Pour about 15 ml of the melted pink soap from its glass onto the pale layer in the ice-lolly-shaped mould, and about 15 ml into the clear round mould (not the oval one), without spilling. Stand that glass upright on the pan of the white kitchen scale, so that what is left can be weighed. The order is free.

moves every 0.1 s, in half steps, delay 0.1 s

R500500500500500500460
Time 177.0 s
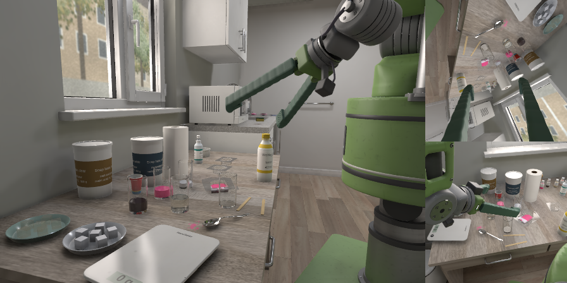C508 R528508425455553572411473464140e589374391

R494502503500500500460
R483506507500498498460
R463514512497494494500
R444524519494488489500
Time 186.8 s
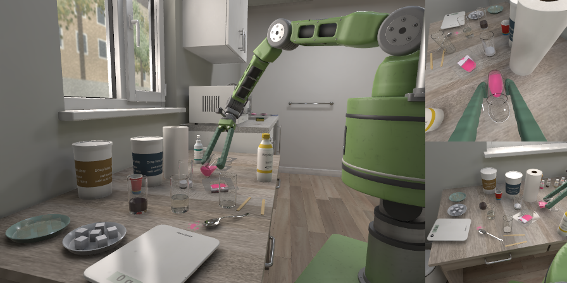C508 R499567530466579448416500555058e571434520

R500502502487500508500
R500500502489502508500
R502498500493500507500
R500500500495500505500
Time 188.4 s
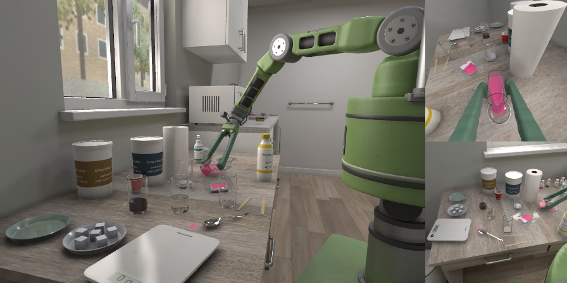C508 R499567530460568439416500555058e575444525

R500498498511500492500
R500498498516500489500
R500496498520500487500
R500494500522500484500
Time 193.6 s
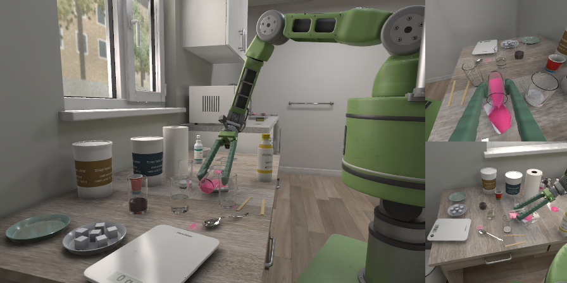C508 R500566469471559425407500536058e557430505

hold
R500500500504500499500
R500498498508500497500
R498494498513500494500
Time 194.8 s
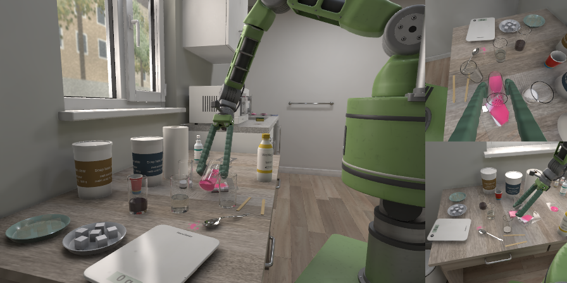C508 R499560469480585451407500537057e556405487

R501478559509504494500
R501490583504508497500
R501498595500510500500
R500502599500510500500
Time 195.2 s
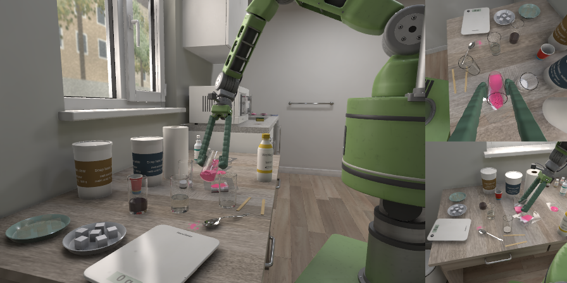C508 R500555481483590459408500540057e559400488

R498502602502510500500
R496502602502510502500
R496504602502512502500
R496510602500512500500
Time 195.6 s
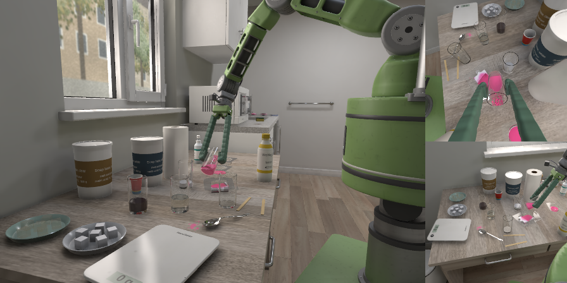C508 R499555503480590460412501547057e563406499

R497516596500510500500
R499524581502508502500
R500528561502508502500
R502524536
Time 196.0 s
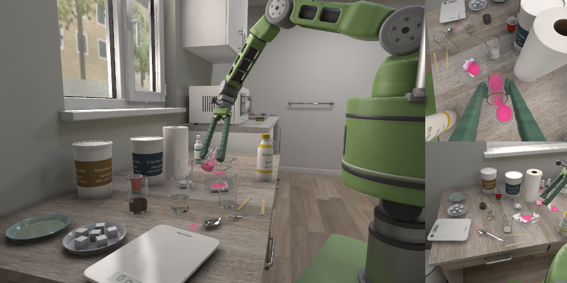C508 R499559524477589462415501553057e566416509

R501518518
R499510506
hold
hold
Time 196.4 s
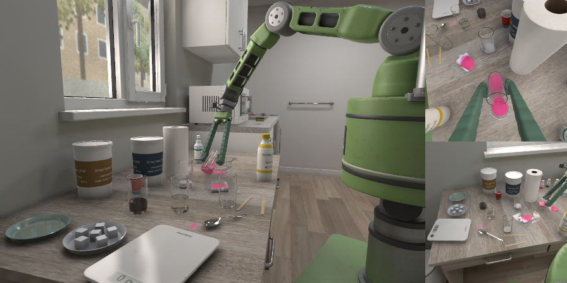C508 R499563529476590462416500555057e567421512

hold
hold
hold
R500500500496500503500
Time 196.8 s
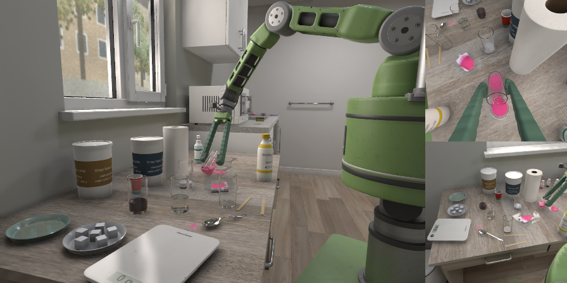C508 R499563529476590463416500555057e567421512

R500502498493500505500
R500506498487500508500
R498506500484500513500
R498506500480500515500
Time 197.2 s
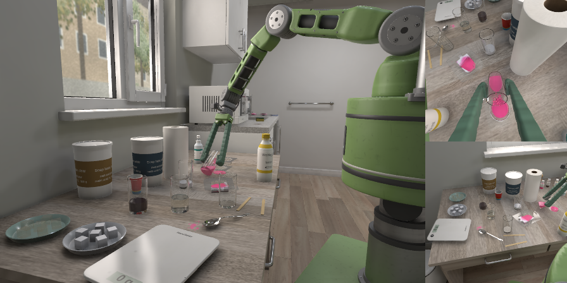C508 R499564528473587458416501555057e568424514

R500504498478502516500
R500504500476502516500
R500502500476500516500
R500502502478500516500
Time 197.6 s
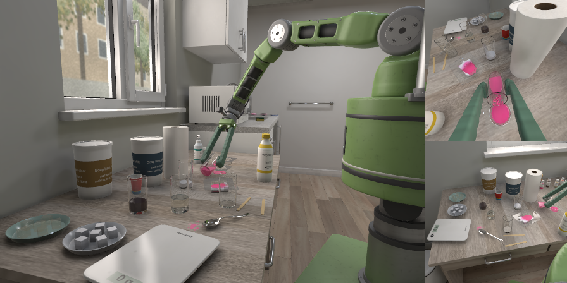C508 R498565528464575445416500555057e572435521

R502500502480502513500
R502500502482500513500
R502502502484500513500
R502502502484500511500
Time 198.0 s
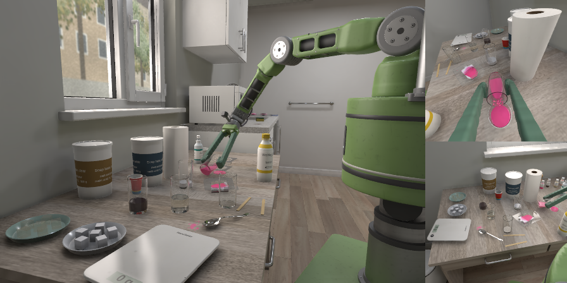C508 R499565529457562434416500555057e576449526

R500500502487502508500
R500500502491502508500
hold
R500498500498500502500
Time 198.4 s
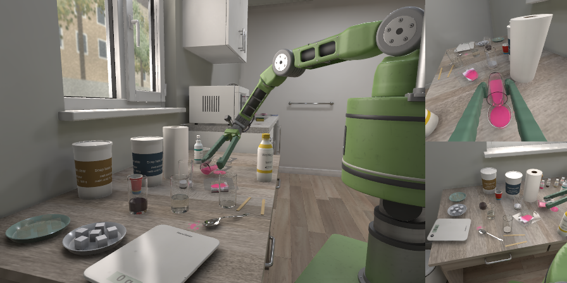C508 R499566529453552429416500555057e579459528

hold
hold
hold
hold
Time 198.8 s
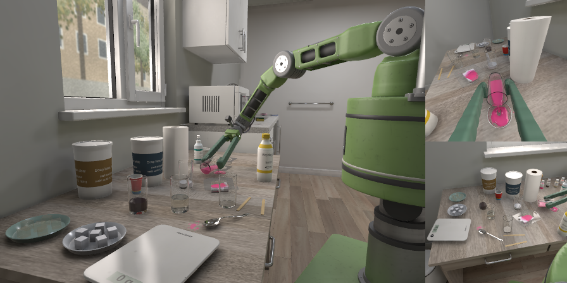C508 R499565529453551428416500555057e579460528

hold
hold
hold
hold
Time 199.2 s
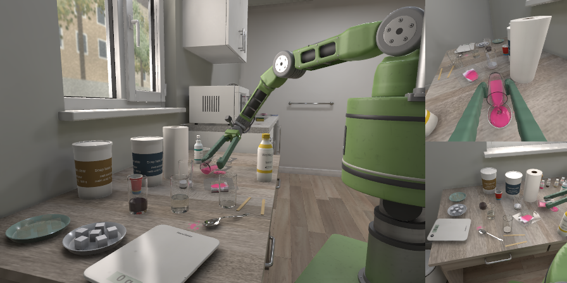C508 R499565529453551428417500555057e579460528

hold
R500500500502500498500
R500500500505500495500
R500500498513500490500
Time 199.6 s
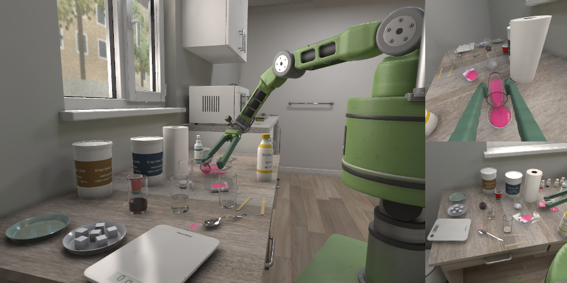C508 R499566529453552429417500555057e579459528

R497498496520500487500
R497496496524498484500
R500496498525498482500
R500494498525498482500
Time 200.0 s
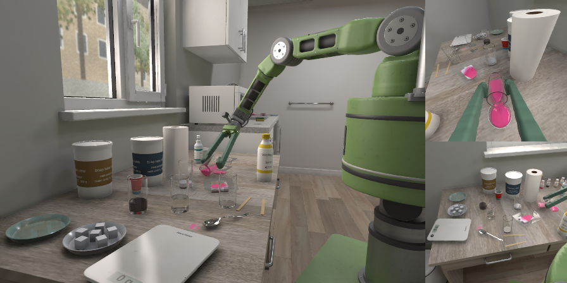C508 R498565528458564436417500555057e575445525

R500488498525500482500
R499480496524500484500
R500470490520498487500
R501466469515496490500
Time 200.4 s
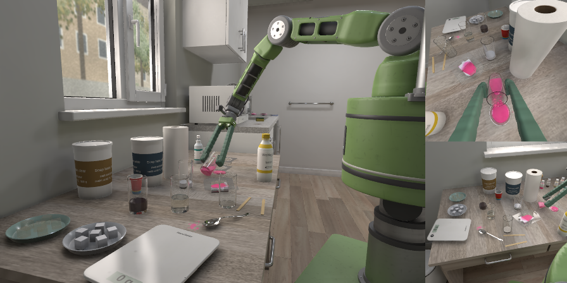C508 R498563528467580450417500555057e570428518

R499464445509494492500
R499472421505492495500
R503480406502490498500
R504488400498488498500
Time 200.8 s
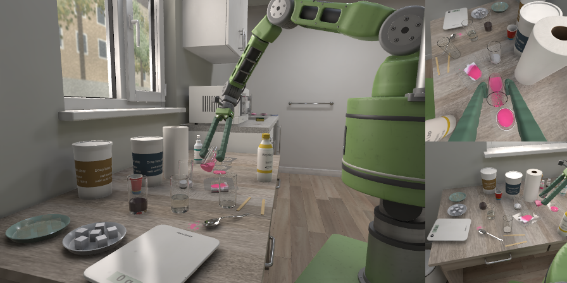C508 R498556517473586457415499552057e567413508

R504494400498490498500
R504498400498490500500
R504498400498490500500
R502498400498488500500
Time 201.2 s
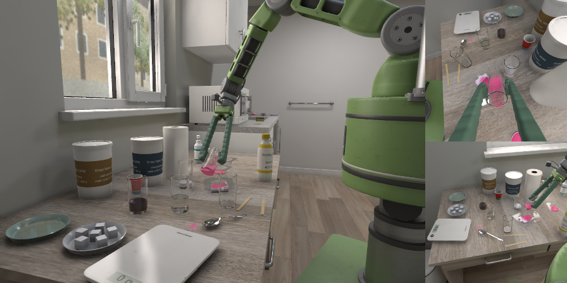C508 R499555495477586455411500546057e563404498

R499500403498488500500
R498502415496490501500
R498506436498492500500
R498510460
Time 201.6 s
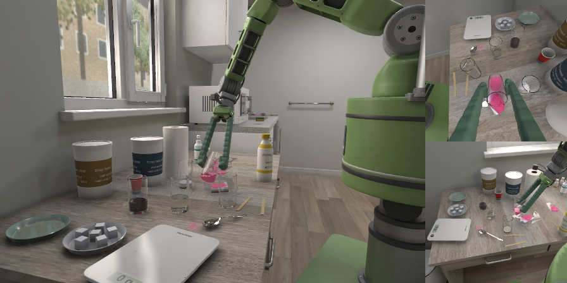C508 R500555474480586453408500538057e559401488

R497512480498498500500
R499508494
R500502500
hold
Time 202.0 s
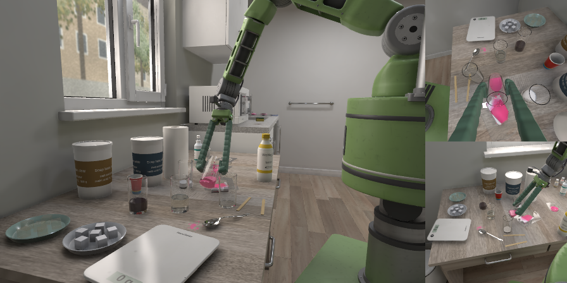C508 R499557468481586452407500536057e556402485

hold
hold
hold
hold
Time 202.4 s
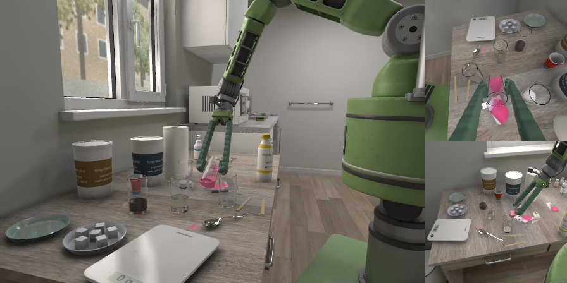C508 R499557468481586452407500536057e556402485

R500500500496500501500
R500502502490500504500
R502506502485500506500
R503508504479500509500
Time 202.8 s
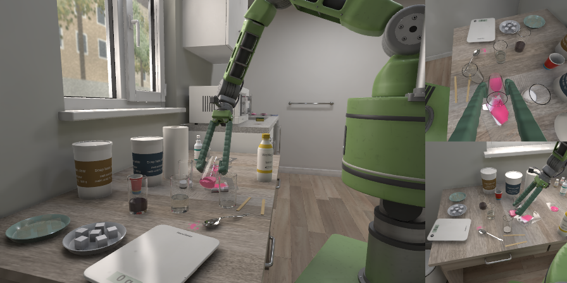C508 R499558468481584449407500536057e556404487

R501510504473502510500
R501512504471502511500
R501512504472500513500
R501510504474500512500
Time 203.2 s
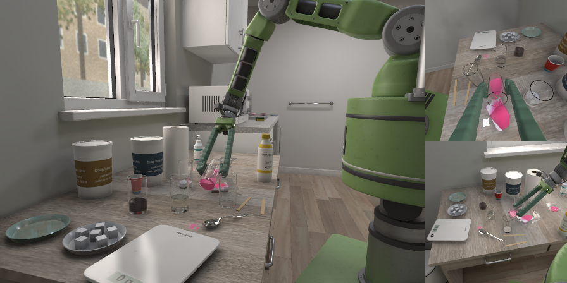C508 R500560469475572435407501536057e557415497

R503510504475500510500
R503508504477502510500
R501508504479502509500
R501506504481500509500
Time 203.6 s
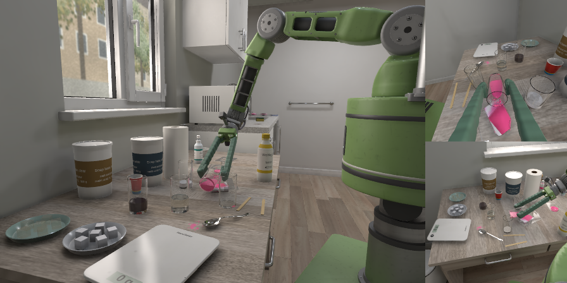C508 R500562470470556422407500536057e558430506

R500506502483500507500
R500504502485502506500
R500502502491502506500
R502502502494502503500
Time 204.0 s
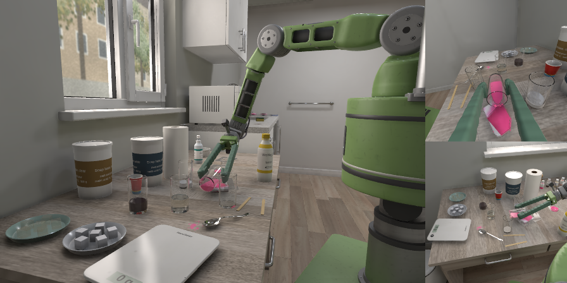C508 R500563470467543416407500536057e560442511

hold
hold
hold
R500500500500498500500
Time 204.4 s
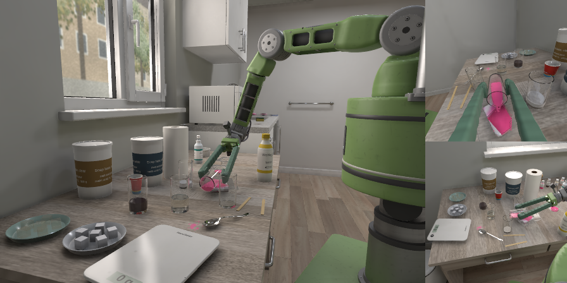C508 R500564470466540415407500537057e560444512

hold
hold
hold
hold
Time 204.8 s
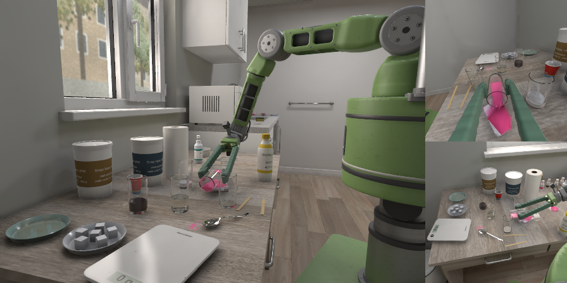C508 R500564470467540415407500536057e560444511

hold
hold
R500498500504500497500
R498496498508500497500
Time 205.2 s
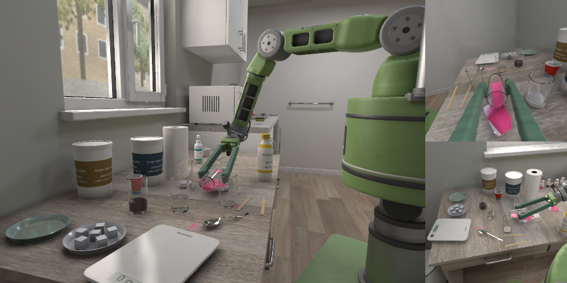C508 R500564470467540415407500536057e560444512

R499494496515500494500
R499492496521500491500
R499488494525498490500
R497486494527498490500
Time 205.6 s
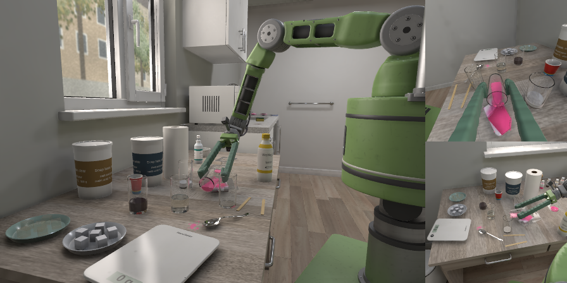C508 R500563470468551420407500537057e559434508

R497482496528500487500
R500478498528500487500
R500478498527498490500
R500482500523498490500
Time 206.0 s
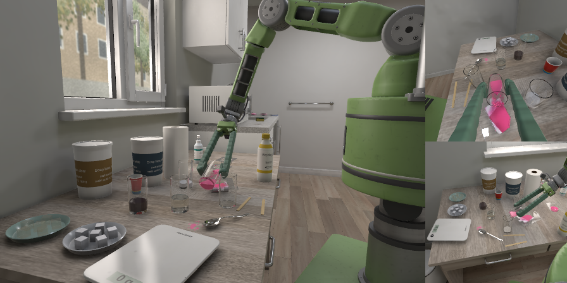C508 R500559469473569433407500537057e558416499

R500488500515500494500
R498492500510500496500
R500496500
hold
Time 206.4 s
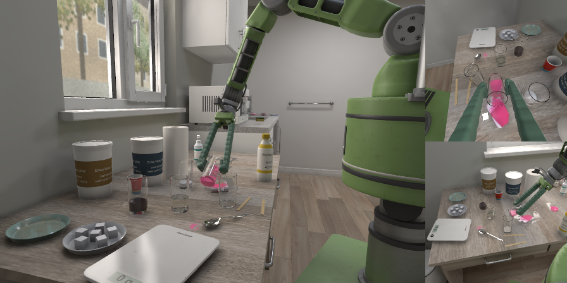C508 R500556469477579442407500537057e558407492

R500500500500500500500
hold
hold
R500498500
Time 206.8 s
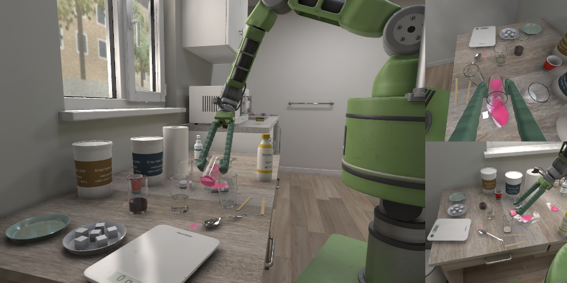C508 R499556469478579443407500536057e558406491

hold
hold
hold
hold
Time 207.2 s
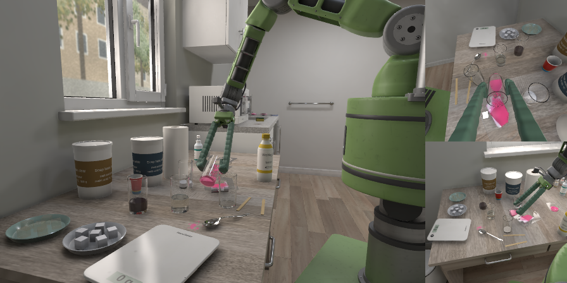C508 R499556469477579443407500536057e558406491

hold
hold
hold
hold
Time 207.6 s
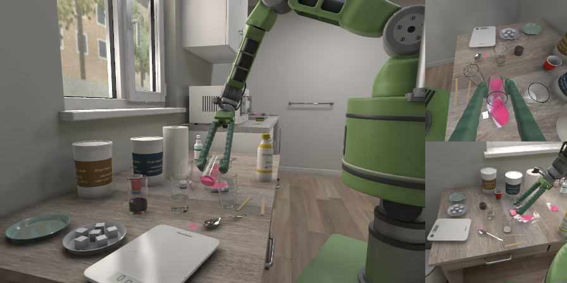C508 R499556469477579443407500536057e558406491

R500490498
R497478494504498499500
R493460483511494502500
R487448472517490505500
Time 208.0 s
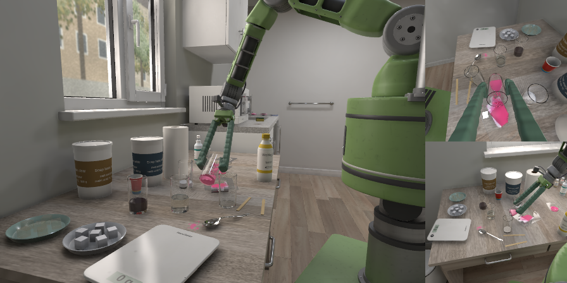C508 R499554468478580444407499536057e558404490

R484446462524486508500
R483450458526484508500
R483456456526480508500
R481460455526478510500
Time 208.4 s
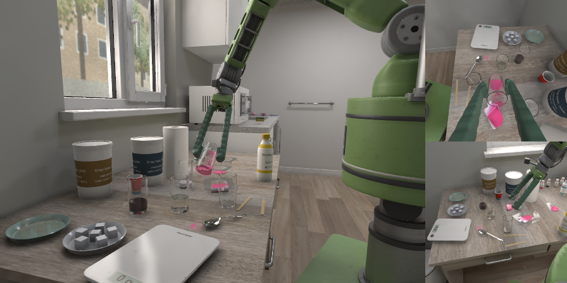C508 R496543461478587456404489526057e561389476

R480466451526478510500
R482470448526480508500
R481474446526478508500
R483478444525476506500
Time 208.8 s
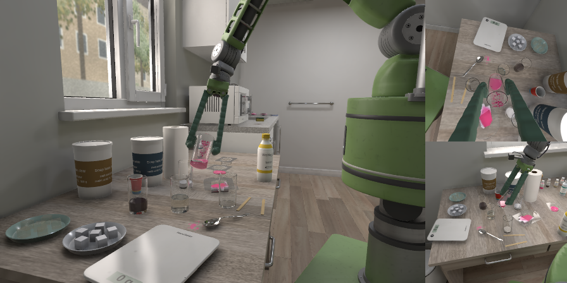C508 R492535450477593471403479507057e564379460

R483484442525476506500
R480488440523476504500
R482492438523476504500
R484496438523474504500
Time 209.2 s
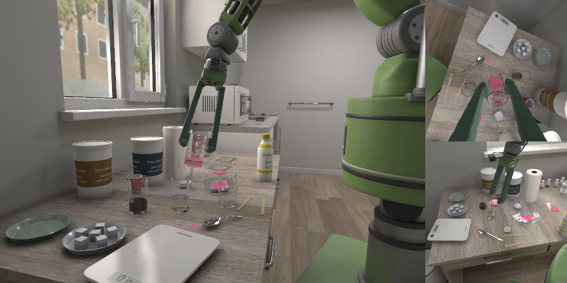C508 R488532437477596485404475484057e566376446

R486500435523474504500
R486506435523474502500
R486510435522474500500
R488512437522474498500
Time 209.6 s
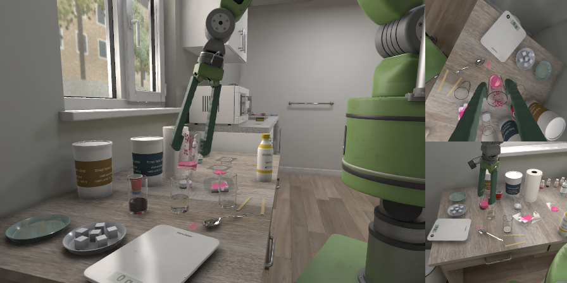C508 R485532423477597498410478462057e565377432

R488514437522472498500
R490518437522472498500
R490520437520472497500
R490520435518470497500
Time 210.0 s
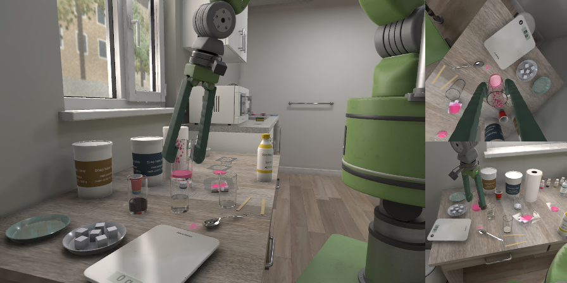C508 R482535409477597511420488441057e562383419

R491524435516468497500
R493528430512468498500
R490532427506466499500
R490536423502466500500
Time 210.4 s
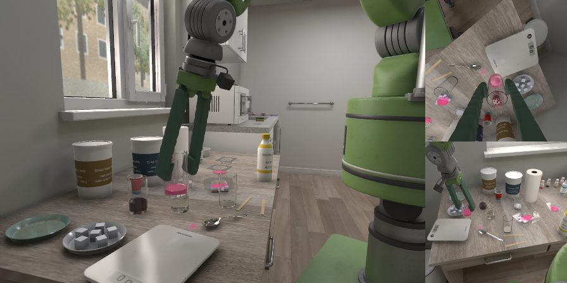C508 R480541394477596518436499423057e560391407

R492544422498472500500
R492552426498480500500
R495554444498488500500
R497550466
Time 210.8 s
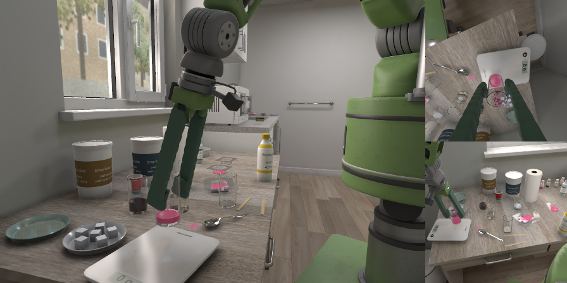C508 R478550378474596514453500412057e557401398

R497540484
R499530494
R500518498
R500510498
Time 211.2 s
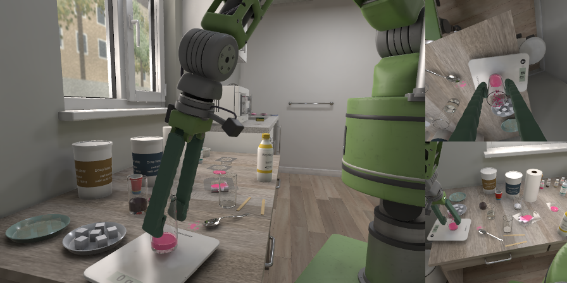C508 R478560373474596513455500411057e555408394

hold
hold
R500506500502500498531
hold
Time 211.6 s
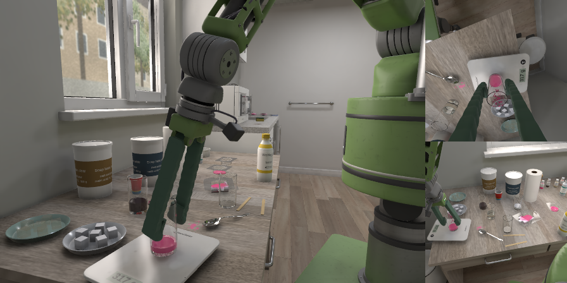C508 R477561372473595513455499411057e555409394

hold
R500504502
hold
hold
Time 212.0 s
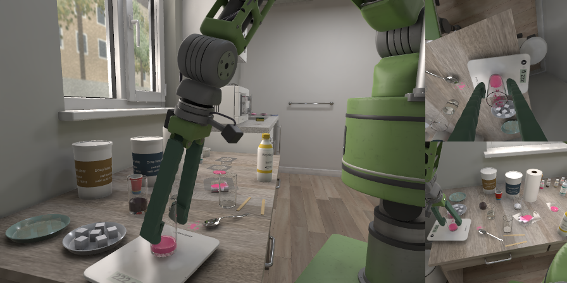C508 R477561372474596514455501411073e554410393

hold
hold
R502496500
R504488499
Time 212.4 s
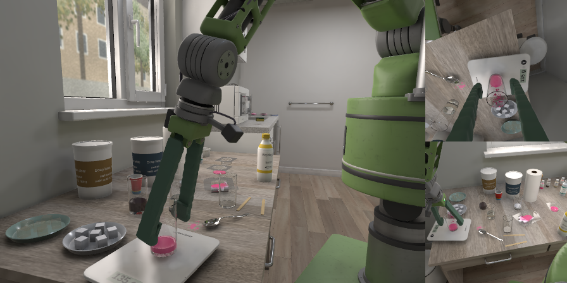C508 R478561373474596514455501411088e554410393

R506476497
R509462494
R513444492
R519426491
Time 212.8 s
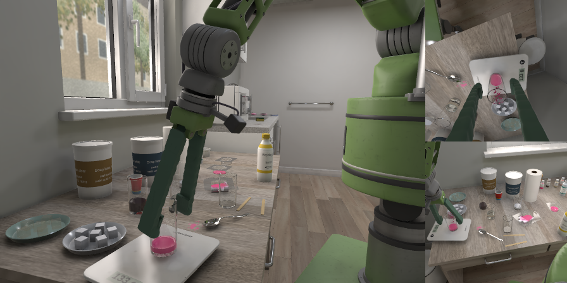C508 R479556372474596513455500411088e556406394

R520418489
R521416491
R517424491
R515438494
